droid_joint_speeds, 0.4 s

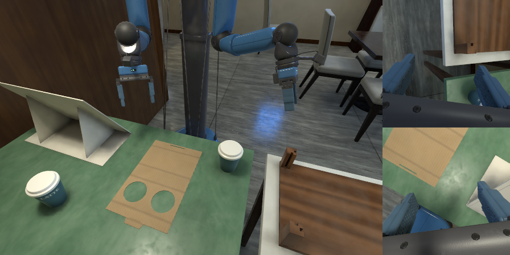R joints -27 4 108 1 -87 166, 493 0 194, 36 21 -91, 65 -76 8, 94. L joints 52 -9 121 3 -83 -150, 330 518 195, 34 34 -88, 94 -19 28, 94. Torso joints 808. Base. Camera 963 396 557, -71 -28 -65, -36 93 -2

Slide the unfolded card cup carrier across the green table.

[0.01, 0.00, 0.01, 0.00, 0.00, 0.00, 0.00, 0.00, -0.01, 0.01, 0.00, 0.00, 0.00, 0.00, 0.000, 0.054, 0.063, 0.529]
